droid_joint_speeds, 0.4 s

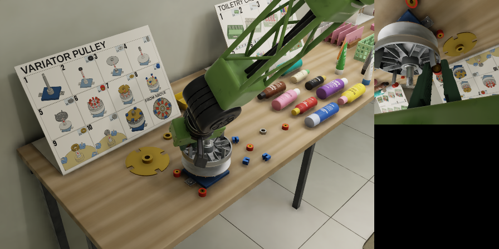R joints -9 39 105 -65 23 99, 941 60 910, 47 -28 -84, 52 85 0, 18. Torso joints 567. Base. Camera 486 640 1495, 50 -64 -58, -79 -62 0

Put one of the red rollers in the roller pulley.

[0.00, 0.03, 0.02, -0.11, -0.02, 0.12, 0.71, 0.000, 0.000, 0.000, 0.000]
